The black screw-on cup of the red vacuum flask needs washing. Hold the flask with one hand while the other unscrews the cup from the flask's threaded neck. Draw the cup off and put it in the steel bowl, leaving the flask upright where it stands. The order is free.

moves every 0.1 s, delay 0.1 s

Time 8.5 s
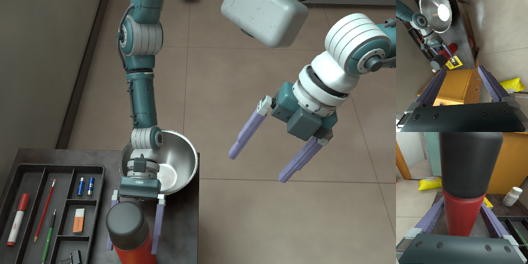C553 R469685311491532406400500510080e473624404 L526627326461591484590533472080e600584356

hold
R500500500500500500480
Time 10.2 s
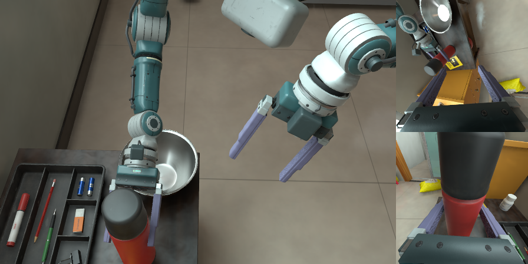C553 R470673311491532406400500510073e477627416 L526627326461591484590533472080e600584356

hold
R504497498501497502500 L500500499496510498500
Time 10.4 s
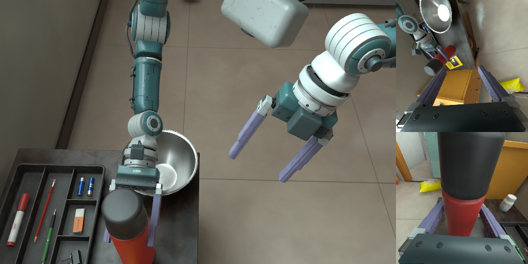C553 R470673311491532406400500510073e477627416 L526627326461591484590534472080e600584356

R509495496502494504500 L500500499492520496500
R515493495503490505500 L500500499487530495500
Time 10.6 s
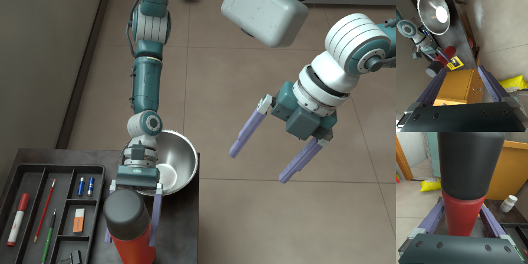C553 R472673311494534406400497505073e479627416 L526627326461591484586529458080e600583355

R519492495504487505500 L500500499484538493500
R520492497504486506500 L500500499482542492500
